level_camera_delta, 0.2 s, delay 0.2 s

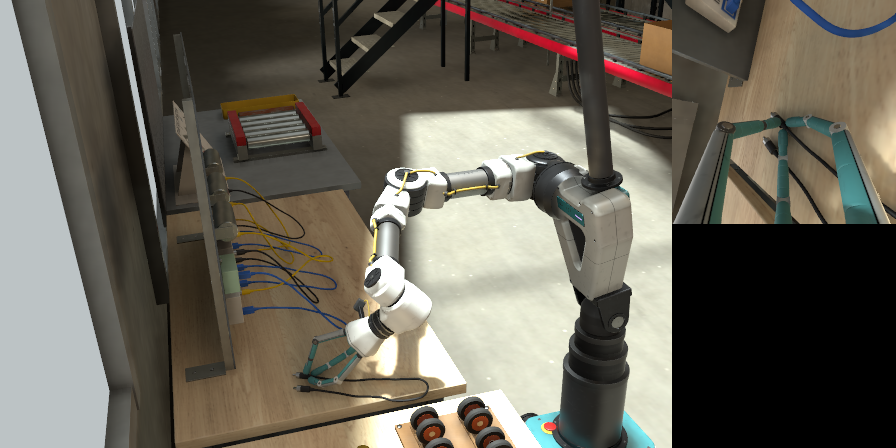R -117 973 1288, -73 67 17, 65 74 -15, 10, tips 0 -12 200, 10 4 199, -10 4 199. Base. Camera 986, -3 43 90, 100 7 0

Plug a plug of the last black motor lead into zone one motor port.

R501504499500500500490t500507499i492497499m508497498 B500500500
